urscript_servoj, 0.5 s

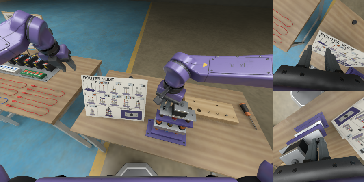R joints 140 42 57 124 95 90 -107, 381 -130 296, 0 0 -100, 54 84 0, 10. L joints 134 62 64 100 65 104 12, 546 332 383, 34 6 -94, 17 -98 0, 38. Torso joints 750. Base. Head 0 50. Camera 127 0 702, 64 0 -77, 0 -100 0
servoj([2.4390, 0.7407, 1.0031, 2.1685, 1.6666, 1.5784, -1.8601]) # right
rq_move(229) # right
servoj([2.3389, 1.0762, 1.1255, 1.7455, 1.1343, 1.8210, 0.2122]) # left
rq_move(151) # left
set_torso([0.750])
set_base([0.000, 0.000, 0.0000])
set_head([-0.0010, 0.8720])

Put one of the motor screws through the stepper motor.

servoj([2.4089, 0.7399, 0.9869, 2.1888, 1.6430, 1.5334, -1.8232]) # right
rq_move(255) # right
servoj([2.3398, 1.0778, 1.1254, 1.7468, 1.1340, 1.8215, 0.2118]) # left
